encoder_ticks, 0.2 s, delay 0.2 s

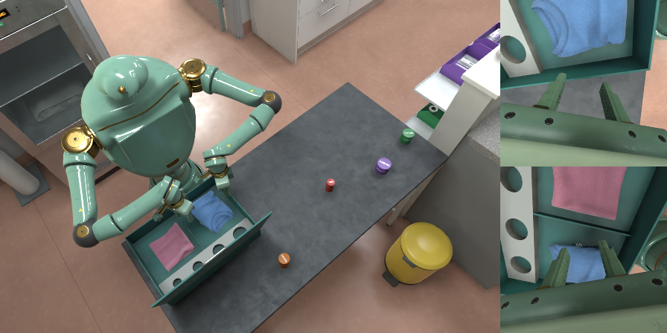R joints 81 31 -85 120 110 -115 10, 395 -95 125, 8 -1 -100, -91 -42 -7, 45. L joints 91 32 -96 119 108 -102 6, 400 98 125, 8 0 -100, -91 40 -8, 53. Torso joints 334. Base. Camera 1030 -156 1398, -44 26 -86, 62 78 -8
2973,2406,1082,3411,3302,737,2167,45,3087,2413,959,3404,3280,888,2116,53,334,0,0,2048

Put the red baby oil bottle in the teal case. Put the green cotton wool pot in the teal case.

2956,2443,1109,3406,3269,710,1959,48,3064,2457,990,3391,3249,851,1902,59,334,0,0,2048
